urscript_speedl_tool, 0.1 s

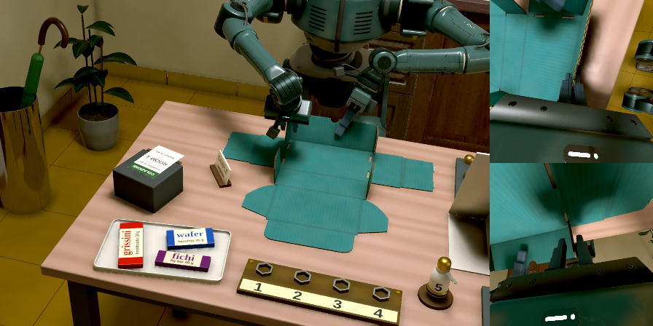R 152 918 1526, 13 82 56, -97 0 22, 20. L 286 936 1542, -44 86 -26, 21 38 90, 3. Base. Camera 977, 2 56 83, 100 -4 0

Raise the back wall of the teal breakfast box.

speedl(in_tool([0.000, 0.000, 0.000, 0.00, 0.00, 0.00]), a=5) # right
rq_move(208) # right
speedl(in_tool([0.000, 0.000, 0.000, 0.00, 0.00, 0.00]), a=5) # left
rq_move(255) # left
set_base([0.000, 0.000, 0.00])
